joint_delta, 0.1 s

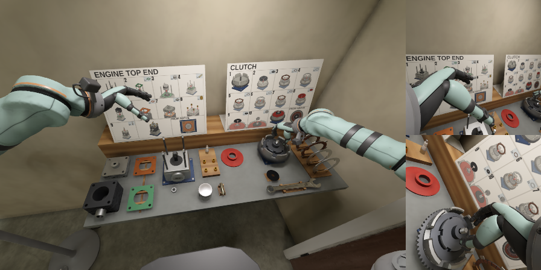R joints 33 75 -39 92 83 -51 16, 523 -421 948, 5 -11 -99, 94 33 1, 40, tips 13 13 104, 17 65 105, 3 65 105. L joints 58 65 -36 123 80 -61 108, 479 87 1195, 6 -78 -62, -100 -4 -4, 81, tips 13 10 103, 18 -89 104, 3 -89 105. Torso joints 315. Base. Camera 105 -13 1447, 69 -11 -71, -14 -99 1

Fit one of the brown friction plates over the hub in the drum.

R501500500500501499500501t500498501i500504501m500497499 B500500500
